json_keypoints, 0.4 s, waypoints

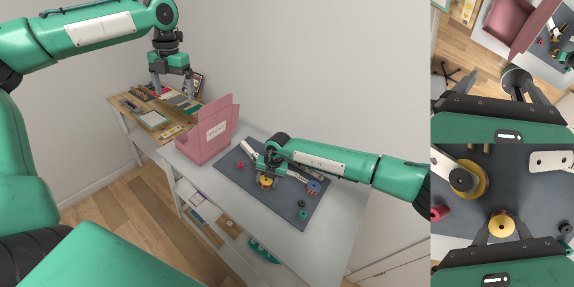R 616 15 29, 0 0 -100, 5 -100 0, 56. L 555 364 381, 0 0 -100, 0 -100 0, 110. Base. Camera 133 36 635, 68 30 -67, 40 -92 0
{"right": {"points": [616.0, 14.8, 148.5, 613.9, 52.8, 28.6, 617.6, -22.7, 28.4]}, "left": {"points": [554.8, 363.9, 501.2, 554.6, 298.6, 381.4, 554.5, 428.6, 381.0]}, "base": [0.0, 0.0, 0.000]}

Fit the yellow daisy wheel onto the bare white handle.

{"right": {"points": [616.0, 15.2, 155.4, 614.1, 49.7, 35.4, 617.5, -18.8, 35.3]}, "left": {"points": [554.8, 363.8, 501.1, 554.7, 298.6, 381.3, 554.6, 428.6, 381.0]}, "base": [0.2, -0.1, 0.000]}
